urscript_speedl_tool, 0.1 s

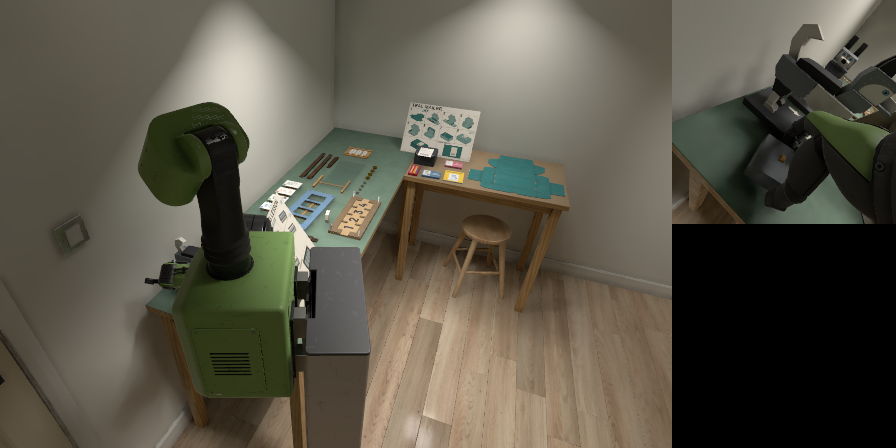R -488 1039 1038, -1 100 0, 14 0 99, 72, tips 15 4 124, 24 91 125, 6 90 125, -10 41 66. Base. Camera 1072, 1 57 82, 100 -2 0

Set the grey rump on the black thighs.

speedl(in_tool([0.000, 0.000, 0.000, 0.00, 0.00, 0.00]), a=5)
rq_move(121)
set_thumb([0.000, 0.040, 0.000])
set_index([0.000, -0.040, 0.000])
set_middle([0.000, -0.040, 0.000])
set_ring([0.000, 0.000, 0.000])
set_base([0.000, 0.000, 0.00])
